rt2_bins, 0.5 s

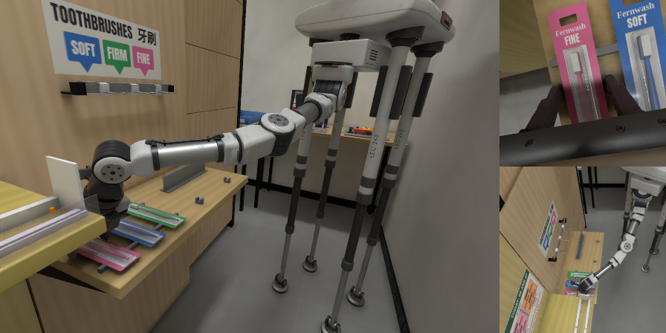R 987 -79 760, 25 -33 -91, -88 -46 -7, 64. Base. Camera 1021 472 1120, -63 -70 -33, -75 65 7

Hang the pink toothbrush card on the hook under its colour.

0 128 128 128 129 127 128 141 128 128 128
